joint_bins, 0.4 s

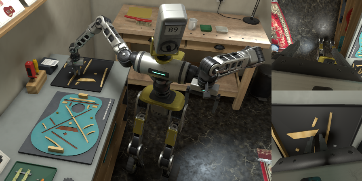R joints 54 133 -114 87 -51 44 -94, -39 -656 72, 1 0 -100, 44 -90 1, 17. L joints -11 135 39 103 138 -97 37, 342 265 424, 0 0 -100, 0 -100 0, 110. Torso joints 437. Base. Camera 1215 310 1181, -72 -29 -64, -39 92 3

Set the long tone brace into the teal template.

164 142 93 77 144 151 88 39 128 128 128 128 128 128 128 255 128 128 128 128
